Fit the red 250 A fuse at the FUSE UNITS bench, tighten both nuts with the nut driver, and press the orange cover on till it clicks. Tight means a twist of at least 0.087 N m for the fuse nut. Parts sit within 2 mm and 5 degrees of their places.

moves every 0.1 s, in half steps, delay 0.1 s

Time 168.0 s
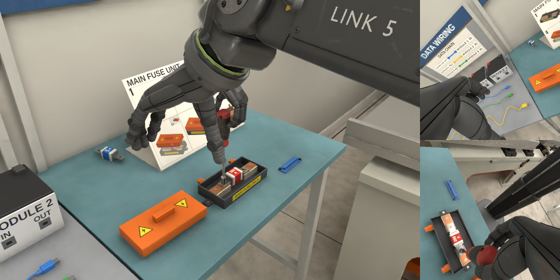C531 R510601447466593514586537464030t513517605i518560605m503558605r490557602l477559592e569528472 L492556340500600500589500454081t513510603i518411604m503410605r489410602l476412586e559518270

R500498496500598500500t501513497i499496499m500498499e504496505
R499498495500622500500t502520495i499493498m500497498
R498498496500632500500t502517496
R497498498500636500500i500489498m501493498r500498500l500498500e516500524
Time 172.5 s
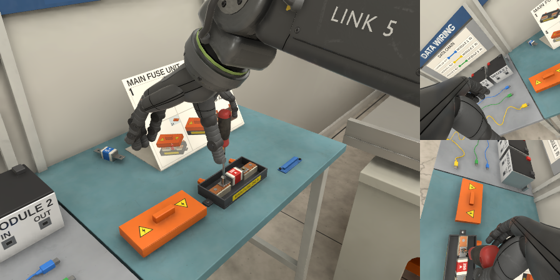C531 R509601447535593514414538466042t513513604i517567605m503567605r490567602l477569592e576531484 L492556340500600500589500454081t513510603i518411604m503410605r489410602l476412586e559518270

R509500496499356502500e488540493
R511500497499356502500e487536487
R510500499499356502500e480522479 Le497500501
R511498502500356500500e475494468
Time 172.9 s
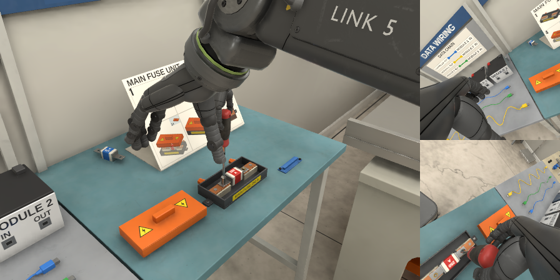C531 R510602447512593535471537412042t513513604i517567605m503567605r490567602l477569592e574537482 L492556340500600500589500454081t513510603i518411604m503410605r489410602l476412586e559519270

R511498502500356500500e469468458
R511498505500356500500e472464457
R509498505500360500500e477470460
R508498507500384500500e481472465
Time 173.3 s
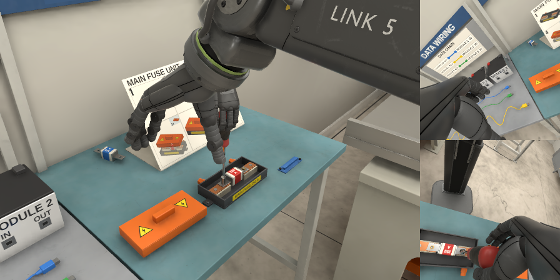C531 R510602447480593532548537421042t513513604i517567605m503567605r490567602l477569592e570532476 L492556340500600500589500454081t513510603i518411604m503410605r489410602l476412586e560518270

R506498506500414500500t500503500i500497500m500497500r500497500l500499500e485472470
R504498505502446501500t500505500i500492500m500492500r500492500l500493500
R503498502502470501500i500495500m500495500r500495500l500490500
R503500502t500504500i500495500m500495500r500495500l500495500
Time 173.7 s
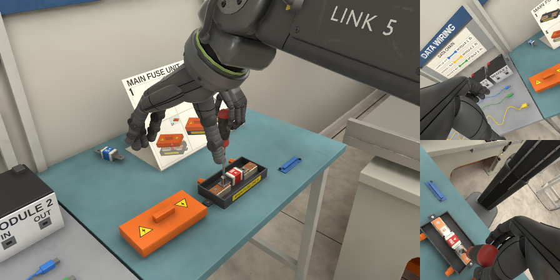C531 R510601447467593518580537454034t513516604i517562605m503562605r490562602l477565592e569528473 L492556340500600500589500454081t513510603i518411604m503410605r489410602l476412586e560518270

R503500502500500500500t500504500i500496500m500496500r500496500l500497500
R503498499500522500500l500498500
R503498499500548500500t500503500
R501498498500582500500t500504499i500497499r500495500l500495500e506494506
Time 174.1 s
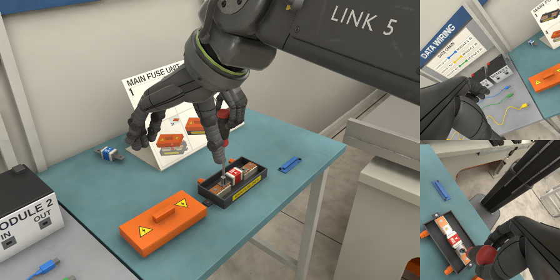C531 R510601447468593520578537450026t513519604i517558606m503557605r490558602l477559592e569528473 L492556340500600500589500454081t513510603i518411604m503410605r489410602l476412586e560518270

R499498497500606500500t501514497i500491498m500497499
R499498497500604500500t502523493i500487496m500494498
R499498497498586499500t503523492i500486495m500493497
R500498500499552502500t503523492i499484495m501491497r500498500l500497500
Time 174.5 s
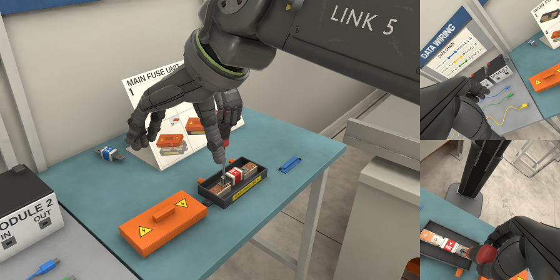C531 R510601447485593534539537416022t513523604i518557605m503557605r490553602l477555592e570527475 L492556340500600500589500454081t513510603i518411604m503410605r489410602l476412586e560518270

R502498501499524502500m501490497r500498500
Ri499483495
hold
hold
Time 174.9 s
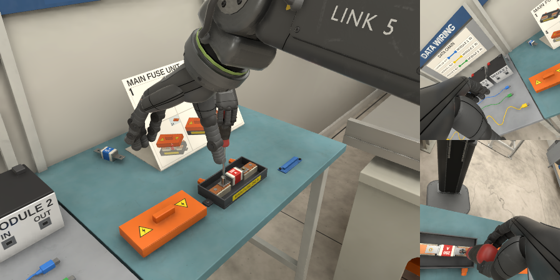C531 R510601447490593535524536410022t513523604i518557605m504557605r490551602l477552592e571527475 L492556340500600500589500454081t513510603i518411604m503410605r489410602l476412586e560518270

hold
hold
hold
R504498505
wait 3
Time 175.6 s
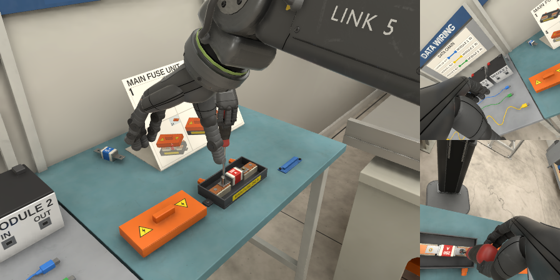C531 R510601447490593535525536410022t513523604i518557605m504558605r490551602l477552592e571527476 L492556340500600500589500454081t513510603i518411604m503410605r489410602l476412586e560518270

R502500501502514501500
R500500500502530501500e503510507
R500498500502552501500
R500498500502568501500
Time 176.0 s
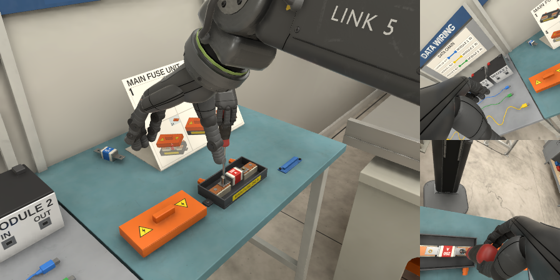C531 R510601447494593536515536408022t513523604i518557605m504558605r490551602l477552592e572528477 L492556340500600500589500454081t513510603i518411604m503410605r489410602l476412586e560518270

R499498502502578501500
R499498502502582501500
R499500502502584501500
R499500502502584501500
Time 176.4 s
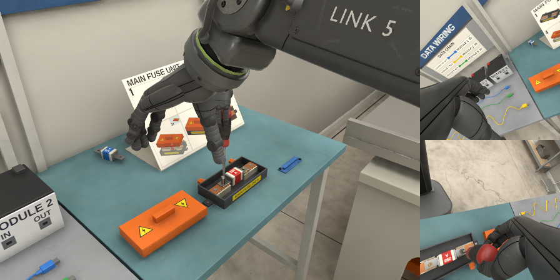C531 R509601447511593535472536411022t513523604i518557605m504558605r490551602l477552592e574525478 L492556340500600500589500454081t513510603i518411604m503410605r489410602l476412586e560518270

R501498503502582501500
R500498504502582501500e504484500
R500500504502582501500e506496506
R501500505502584501500t506522492m500488496
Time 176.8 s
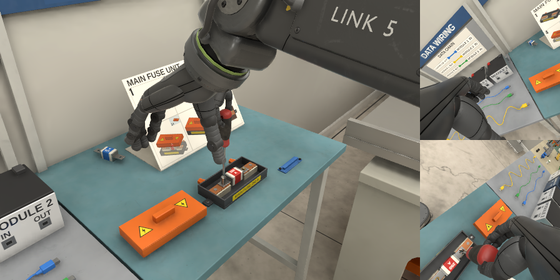C531 R509601447525593526432536436022t511524604i519557605m504558606r490551602l477552592e575522479 L492556340500600500589500454081t513510603i518411604m503410605r489410602l476412586e560518270

R501500505501584498500e503494499
R501498505501584498500t509522492i498485495e499496497
R501498505501584498500e498502499
R503498507503586499500
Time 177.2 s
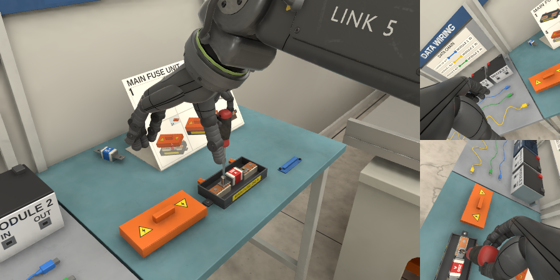C531 R509601447535593508409536481022t509523603i518556605m504559606r490551602l477552592e576521480 L492556340500600500589500454081t513510603i518411604m503410605r489410602l476412586e560518270

R504500505503586499500t511523492e494502494
R504500505503582499500
R504500505501572498500
R506500506501556498500t514523492m499486495
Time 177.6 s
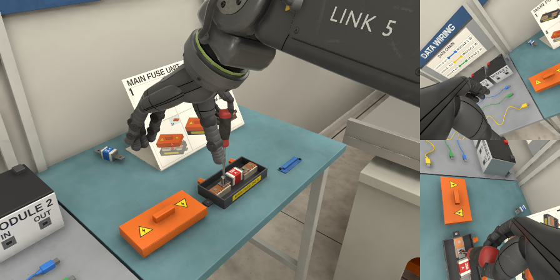C531 R509601447535594493409535521022t507523603i518556605m505560606r490551602l477552592e576520479 L492556340500600500589500454081t513510603i518411604m503410605r489410602l476412586e560518270

R505500503501536498500t516523492
hold
Rt518523491m499484494
hold
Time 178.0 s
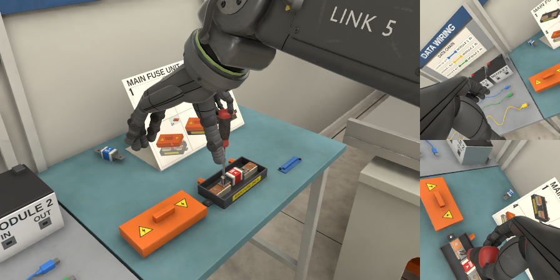C531 R508601447532594486414535538022t508523603i519556605m504560606r490551602l477552592e575519478 L492556340500600500589500454081t513510603i518411604m503410605r489410602l476412586e559518270

hold
R504500500502484497500i498484495m500487495
R504500500502464497500
R504500500502450497500
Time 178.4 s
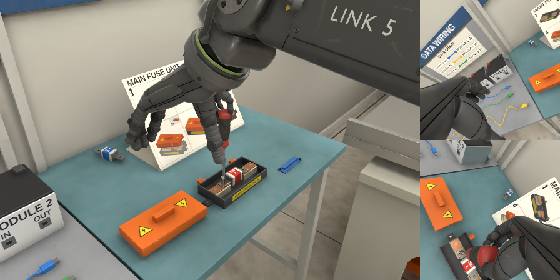C531 R509601447533594488412535533022t510524603i519556605m502558605r490551602l477552592e576520479 L492556340500600500589500454081t513510603i518411604m503410605r489410602l476412586e560518270

R505500499499448497500t511518494i498487496m501491497e502514508
R505500499499464497500t501506499i499495499m501498500
R505500499499480497500t495500500i500499500m500503501r500501500l500501500
R504500500501490498500t495499500i500501500m500504501r500502500l500502500
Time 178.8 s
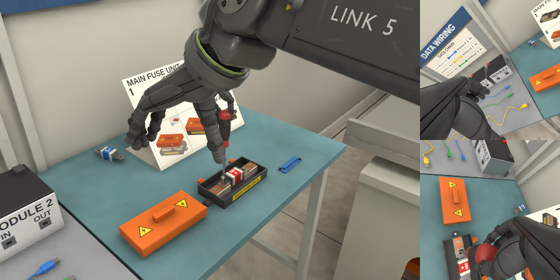C531 R509601447535594497407535508022t514522604i520558606m502556605r490551602l477552592e576521480 L492556341500600500589500454081t513510603i518411604m503410605r489410602l476412586e560518270

R503500499501494498500t497499499i500501500m500504500r500503500l500503500
R504500500500498496500t499499499i500502500m500504500r500503500l500503500
R504500500499502495500t500494500i500505500m500506500r500507500l500507500
R504498500499502495500t501488500i499512499m501511500r500516500l500517500
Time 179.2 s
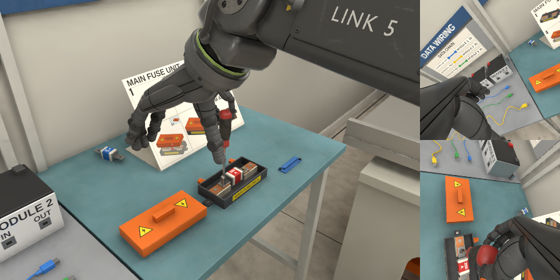C531 R509602447537593499407537505028t510520603i520560606m502561605r490554602l477556592e576522480 L492556340500600500589500454081t513510603i518411604m503410605r489410602l476412586e559518270

R504498500499500497500t502489501
Ri499506500m501505500r500511500l500510499
R502498501500498500500r500504500l500503499
Ri499500500
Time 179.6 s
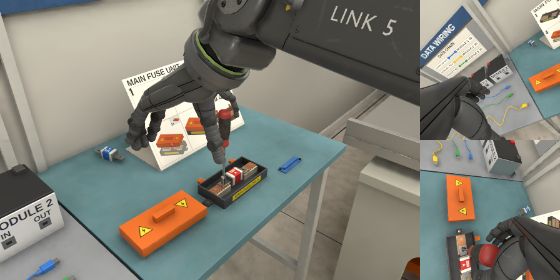C531 R509601447539592499408539506050t512509604i519571605m503571605r490570602l477572592e576522480 L492556340500600500589500454081t513510603i518411604m503410605r489410602l476412586e560518270

Ri499500500
hold
hold
hold
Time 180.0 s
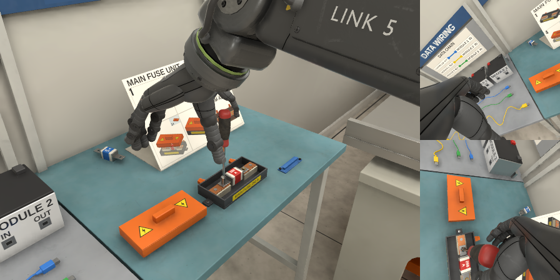C531 R509601447539592499408539505050t512508604i518571605m503571605r490571602l477573592e575523480 L492556340500600500589500454081t513510603i518411604m503410605r489410602l476412586e560518270

hold
hold
R504500500498502503500
R505502503488506512500
R507504504474512524500
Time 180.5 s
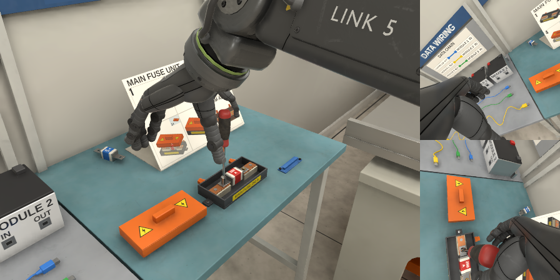C531 R509602447537593497407537505050t512508604i518571605m503571605r490571602l477573592e576523481 L492556340500600500589500454081t513510603i518411604m503410605r489410602l476412586e560518270

R509506508456520539500
R511510509441526546500e576538579
R513512510428532545500e583556579
R512514507421532538500
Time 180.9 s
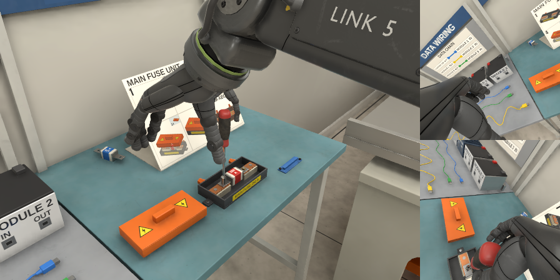C531 R509603447511593464402516511050t512508604i518571605m503571605r490571602l477573592e588528493 L492556341500600500589500454081t513510603i518411604m503410605r489410602l476412586e560518270

R510516506415532533500
R508518507414532530500
R506520506419530530500
R505520508426530530500
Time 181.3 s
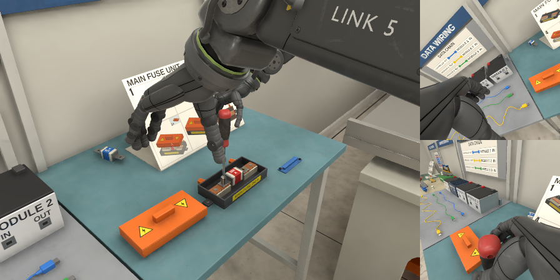C531 R509605446487564424403507523050t512508604i518571605m503571605r490571602l477573592e602549502 L492556340500600500589500454081t513510603i518411604m503410605r489410602l476412586e560518270

R506518509432528531500
R509518508434528532500
R508520510436528532500
R509520512440528529500
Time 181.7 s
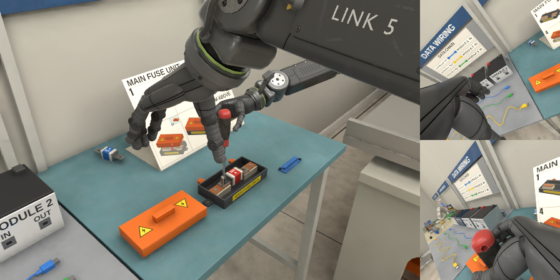C531 R509607445466526410406501535050t512508604i518571605m503571605r490571602l477573592e617584494 L492556341500600500589500454081t513510603i518411604m503410605r489410602l476412586e560518270

R508520510449524525500
R508514507466516517500
R505508503482510510500t500503500i500497500m500497500r500497500l500497500
Rt500505500i500495500m500495500r500495500l500495500
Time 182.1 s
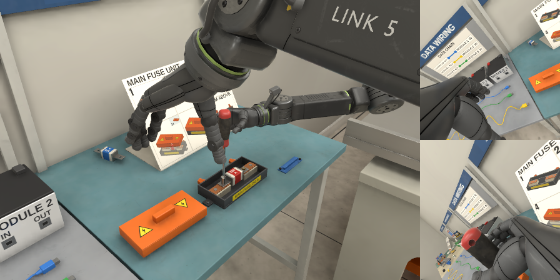C531 R509608447455502411411500545049t512509604i518570605m503570605r490570602l477572592e624602479 L492556340500600500589500454081t513510603i518411604m503410605r489410602l476412586e559518270

Rt500505500i500495500m500495500r500495500l500495500
Rt500505500i500495500m500495500r500495500l500495500
Rt500504500i500495500m500495500r500495500l500495500
Rt500504500i500495500m500495500r500495500l500495500
